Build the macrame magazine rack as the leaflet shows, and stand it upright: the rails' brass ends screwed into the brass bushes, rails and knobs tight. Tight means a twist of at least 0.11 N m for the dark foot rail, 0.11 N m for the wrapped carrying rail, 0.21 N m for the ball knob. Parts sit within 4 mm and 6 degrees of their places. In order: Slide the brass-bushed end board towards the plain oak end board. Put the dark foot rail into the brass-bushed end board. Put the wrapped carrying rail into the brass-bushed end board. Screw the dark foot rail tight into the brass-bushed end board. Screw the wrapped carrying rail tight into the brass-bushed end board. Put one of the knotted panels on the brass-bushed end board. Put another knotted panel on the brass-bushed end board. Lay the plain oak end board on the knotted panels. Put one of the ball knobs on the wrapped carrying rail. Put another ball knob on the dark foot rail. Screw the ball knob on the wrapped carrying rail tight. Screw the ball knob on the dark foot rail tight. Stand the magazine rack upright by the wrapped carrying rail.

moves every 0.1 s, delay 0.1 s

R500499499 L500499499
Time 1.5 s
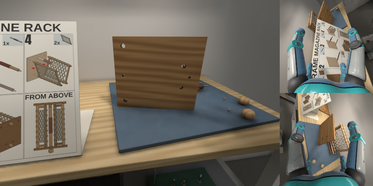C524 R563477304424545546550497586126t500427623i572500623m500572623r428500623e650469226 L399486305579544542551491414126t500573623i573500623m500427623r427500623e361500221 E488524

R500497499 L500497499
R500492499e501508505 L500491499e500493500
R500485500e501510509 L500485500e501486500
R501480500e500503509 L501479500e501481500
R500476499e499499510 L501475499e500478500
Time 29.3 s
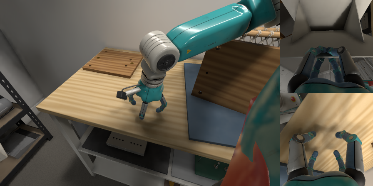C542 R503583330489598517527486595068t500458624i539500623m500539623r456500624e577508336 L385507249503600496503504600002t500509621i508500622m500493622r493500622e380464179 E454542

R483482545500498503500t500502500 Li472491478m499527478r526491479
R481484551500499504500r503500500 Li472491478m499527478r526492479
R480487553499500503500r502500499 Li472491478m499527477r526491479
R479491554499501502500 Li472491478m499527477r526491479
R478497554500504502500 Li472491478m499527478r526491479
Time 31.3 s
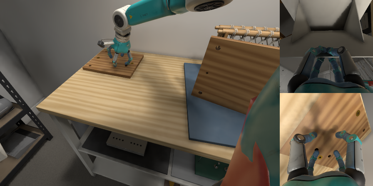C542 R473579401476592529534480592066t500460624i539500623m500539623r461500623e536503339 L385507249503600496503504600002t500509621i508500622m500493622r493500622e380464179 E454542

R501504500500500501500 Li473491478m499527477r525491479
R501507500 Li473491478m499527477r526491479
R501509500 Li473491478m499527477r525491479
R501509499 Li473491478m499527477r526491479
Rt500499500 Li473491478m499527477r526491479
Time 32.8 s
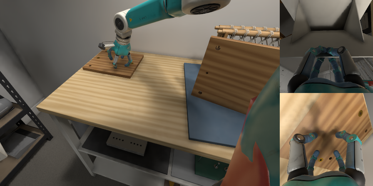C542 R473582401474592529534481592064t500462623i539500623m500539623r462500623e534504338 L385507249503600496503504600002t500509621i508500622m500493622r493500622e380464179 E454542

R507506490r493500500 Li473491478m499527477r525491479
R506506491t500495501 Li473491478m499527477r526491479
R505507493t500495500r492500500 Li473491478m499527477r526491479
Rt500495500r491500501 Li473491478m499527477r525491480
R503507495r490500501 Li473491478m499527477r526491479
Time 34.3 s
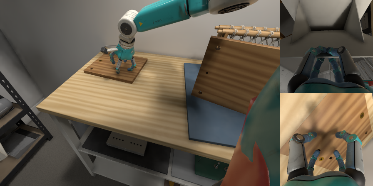C542 R478582390475592529533480592066t500460623i539500623m500539623r463500622e549504341 L385507249503600496503504600002t500509621i508500622m500493622r493500622e380465179 E454542

R514507474498499499500t500497501r483500502 Li473491478m499527477r526491479
R514506472 Li473491478m499527477r525491479
R515506470498499499500r482500501 Li473491478m499527477r525491479
R515506470t500499500r482500501 Li473491478m499527477r526491479
R516506470498499499500 Li473491478m499527477r525491479
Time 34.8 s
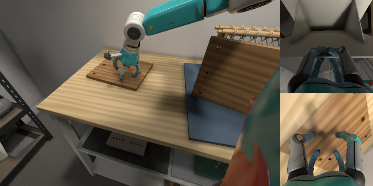C542 R484582377475593526530482594068t500458624i539500623m500539623r462500623e559504342 L385507249503600496503504600002t500509621i508500622m500493622r493500622e380464179 E454542

R515506470t500500499r482500501 Li473491478m499527477r525491479
R515506470t500501500 Lt500487492i473491478m499528477r526491479
R515505470498499500500t500502500r481500501 Li473491478m499528477r526491479
R515505470t500502500 Li473491478m499528477r525491480
R515505470498500499500r481500500 Li473491478m499528477r526492479
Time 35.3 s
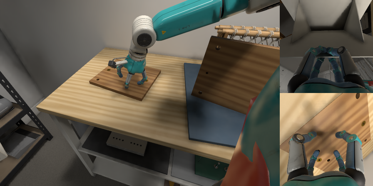C542 R490582363476594524528483594067t500459623i539500623m500539623r461500623e568503341 L385507249503600496503504600002t500509621i508500622m500493622r493500622e380464179 E454542

R515505470498500499500 Li473491478m499528477r526492478
R515504470498499500500 Li473491478m499528477r526492479
R516504470498499500500 Li473491478m499528477r526492479
R515504471r485500500 Li473491478m499528477r526492479
R515504471498500500500 Li473491478m499528477r526492479
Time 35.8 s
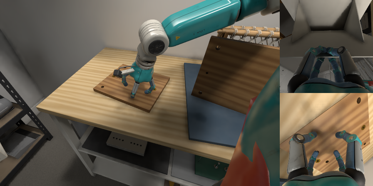C542 R496582349476595522526484595066t500460623i539500623m500539623r457500623e575504339 L385507249503600496503504600002t500509621i508500622m500493622r493500622e380464179 E454542

R514503472498499500500r487500501 Li473491478m499528477r526492479
R513503473r488500501 Li473491478m499528477r526491479
R513503475498500500500r489500501 Li473491478m499528477r526492479
R512503477498500499500r490500500 Li473491478m499528477r526492479
R511503479r491500500 Li473491478m499528477r526491479
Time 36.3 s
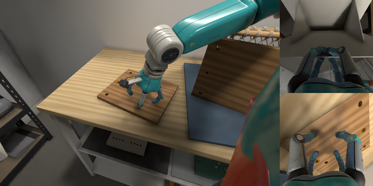C542 R501582337477595519524486596066t500460623i539500623m500539623r456500624e581504337 L385507249503600496503504600002t500509621i508500622m500493622r493500622e380464179 E454542

R509503481499500500500r492500500 Li473491478m499528477r526492479
R508503484r493500501 Li473491478m499528477r526492479
R508503486r493500501 Li473491478m499528477r526492479
R507503488499500500500r493500501 Li473491478m499528477r526492479
Rr493500501 Li473491478m499528477r526492479
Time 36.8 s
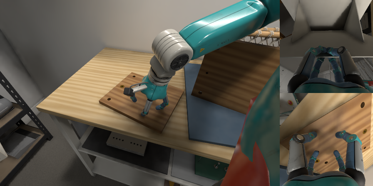C542 R505582330478596519523486596066t500460623i539500623m500539623r459500623e583506335 L385507249503600496503504600002t500509621i508500622m500493622r493500622e380464179 E454542

Li473491478m499528477r526492479
Li473491478m499528477r526492479
Li473491478m499528477r526491479
Rr493500501 Li473491478m499528477r526492479
R502503497 Li473491478m499528477r526492479
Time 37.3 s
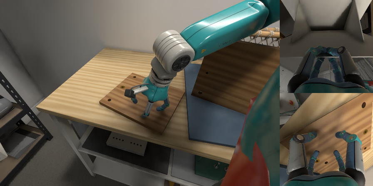C542 R505582329478596518523487596066t500460623i539500623m500539623r459500623e583506335 L385507249503600496503504600002t500509621i508500622m500493622r493500622e380464179 E454542

R503503496r493500500 Li473491478m499528477r526491479
R506503494 Li473491478m499528477r526492479
R509503491r493500501 Li473491478m499528477r526492479
R511503489r492500501 Li473491478m499528477r526491479
R513503489 Li473491478m499528477r526492479
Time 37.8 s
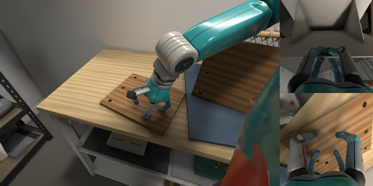C542 R507583327477596518523487596066t500460623i539500623m500539623r462500623e584506335 L385507249503600496503504600002t500509621i508500622m500493622r493500622e380464179 E454542

R514504488 Li473491478m499528477r526492479
R515504487r488500501 Li473491478m499528477r526491479
R516504487r485500501 Li473491478m499528477r526492479
R514504490r483500501 Li473491478m499528477r526492479
R513504491t500501501r481500501 Li473491478m499528477r526491479
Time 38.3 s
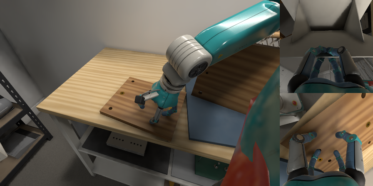C542 R511583323476595518523487597066t500460623i539500623m500539623r467500622e589505333 L385507249503600496503504600002t500509621i508500622m500493622r493500622e380464179 E454542

R511504492r479500501 Li473491478m499528477r526491479
Rr478500501 Li473491478m499528477r526492479
R508504495r477500501 Li473491478m499528477r526492479
Rr475500500 Li473491478m499528477r526491479
Rr474500500 Li473491478m499528477r526492479
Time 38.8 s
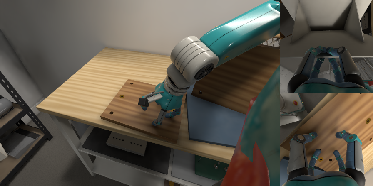C542 R513583321476595518523488597065t500461623i539500623m500539623r467500622e591505332 L385507249503600496503504600002t500509621i508500622m500493622r493500622e380464179 E454542

R507501497r473500500 L501497497500499500500i473491478m499528477r526492479
R507491497t500499500r472500500 L500497491500497500500i473491478m499528477r526491479
R506480497 L499498485500494500500i473491478m499528477r525491479
R504471498r482500498 L498498479501492501500i473491478m499528477r526491479
R503468498r508500500 L497497475501490501500i473491478m499528477r526491479
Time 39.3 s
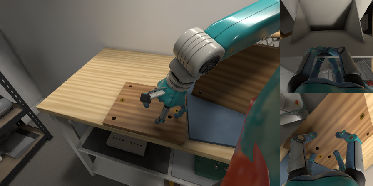C542 R515577320477596518523488596066t500460624i539500623m500539623r442500623e591503333 L384507244504600496497504600002t500509621i508500622m500493622r493500622e380464175 E454542

R503472498r518500501 L496498473500489500500i473491478m499528477r525491480
R502479498r518500501 L496498472500488500500i473491478m499528477r526492479
R501489499r511500500 L496498472500488500500i473491479m499528477r526492479
L496497472500488500500i473491478m499528477r526491479
L496498472500489500500i473491478m499528477r525491479
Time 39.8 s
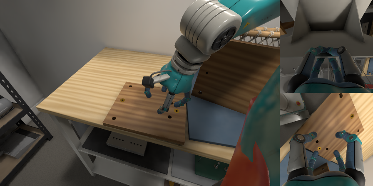C542 R515567320477596518523487596066t500460623i539500623m500539623r458500624e593496336 L382507230504600497476504597002t500509621i508500622m500493622r493500622e381462160 E454542

L496498472500489500500i473491479m499528477r526492479
L496498472500488500500i473491479m499528477r526492479
L496498472500488500500i473491479m499528477r525491480
L496498472500488500500i473491479m499528477r526492479
L496498472500489500500i473491479m499528477r526492479
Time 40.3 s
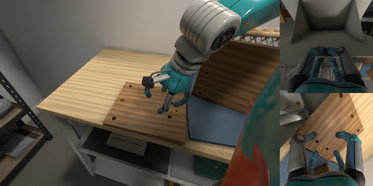C542 R515567320478596518523487596066t500460623i539500623m500539623r460500623e593496336 L379507215505600498455504589002t500509621i508500622m500493622r493500622e385458145 E454542

L495498471500489500500i473491478m499528477r525491479
L495498472500488501500i473491479m499528477r526492479
R501498499 L496497472500488501500i473491478m499528477r526491479
L496497472500488500500i473491478m499528477r525491479
L496498472500489500500i473491479m499528477r526492479
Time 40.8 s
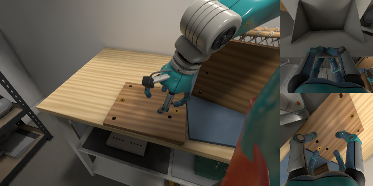C542 R516567320478596518523487596066t500460623i539500623m500539623r460500623e593496336 L376507200505600499437504577002t500509621i508500622m500493622r493500622e393452131 E454542

R500499500 L496498472500489500500i473491479m499528477r526491480
L496498472500488500500i473491479m499528477r525491480
L496498472500488500500i473491479m499528477r526492479
L496498473500489501500i473491479m499528477r526492479
L496497476500491501500i473491479m499528477r526492479
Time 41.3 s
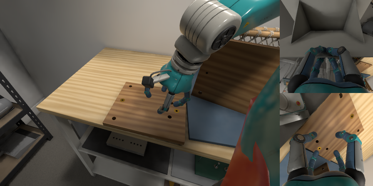C542 R515567320478596518523487596066t500460623i539500623m500539623r460500623e593496336 L374507185506600501421504561002t500509621i508500622m500493622r493500622e404443121 E454542

L497498481500492500500i473491479m499528477r526492479
L498498487500494500500i473491479m499528477r526492479
L499498494i473491479m499528477r526492479
L500498498i473491479m499528477r526492479
Li473491479m499528477r526492479
